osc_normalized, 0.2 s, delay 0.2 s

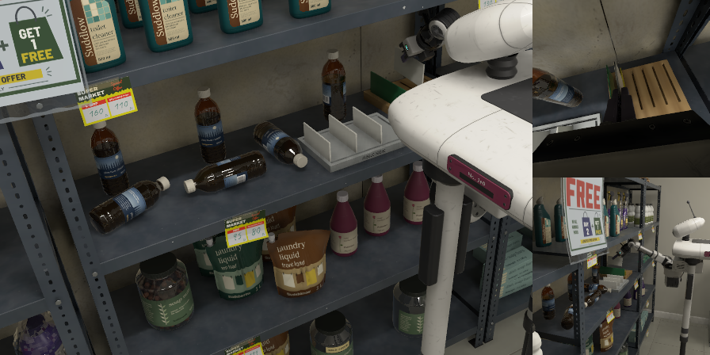R 799 -275 1164, 75 -4 -66, -4 -100 2, 3. Base. Camera -581 787 1881, 78 -32 -54, -44 -89 -10

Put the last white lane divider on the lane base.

[-0.142, 0.219, -0.141, 0.001, 0.040, 0.022, 1.00, 0.000, 0.000, 0.000]
